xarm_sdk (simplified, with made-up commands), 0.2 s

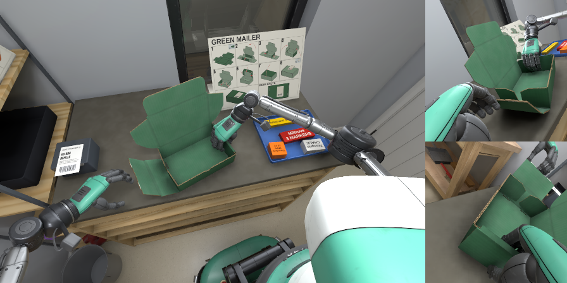R 531 -27 22, 0 0 -100, -18 98 0, 4, tips 15 41 123, 21 60 125, 4 60 123, -12 60 120, -27 61 109. L 452 345 105, 8 -47 -88, -73 58 -37, 53, tips 15 -12 124, 21 -80 125, 4 -81 126, -12 -81 122, -27 -83 109. Base. Camera 175 176 679, 51 -21 -84, -38 -93 1
right.set_servo_cartesian([531.4, -26.6, 22.4, 179.9, 0.3, -169.7])
right.set_gripper_position(32)
right.move_thumb(15.5, 41.4, 122.6)
right.move_index(20.7, 59.7, 124.5)
right.move_middle(4.3, 60.3, 122.9)
right.move_ring(-11.8, 60.5, 120.0)
right.move_little(-26.9, 61.3, 108.8)
left.set_servo_cartesian([451.9, 344.6, 105.3, -157.1, -17.2, -135.7])
left.set_gripper_position(474)
left.move_thumb(15.3, -12.2, 124.2)
left.move_index(21.0, -80.4, 125.4)
left.move_middle(3.9, -80.9, 125.5)
left.move_ring(-12.2, -81.2, 121.9)
left.move_little(-27.4, -83.2, 108.9)
base.move(0.0, 0.0, 0.0)

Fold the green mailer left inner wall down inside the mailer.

right.set_servo_cartesian([531.3, -27.7, 18.2, 179.9, 0.1, -169.6])
right.set_gripper_position(0)
right.move_thumb(17.6, 64.5, 111.7)
right.move_index(19.8, 42.8, 117.4)
right.move_middle(4.5, 54.0, 120.2)
right.move_ring(-11.6, 58.2, 119.2)
right.move_little(-27.0, 61.2, 108.8)
left.set_servo_cartesian([459.2, 314.8, 99.1, -154.3, -15.4, -142.5])
left.set_gripper_position(471)
left.move_thumb(14.8, -12.0, 124.4)
left.move_middle(3.9, -81.0, 125.6)
left.move_ring(-12.1, -80.8, 121.8)
left.move_little(-27.4, -83.0, 108.9)
base.move(0.1, 0.0, 0.0)
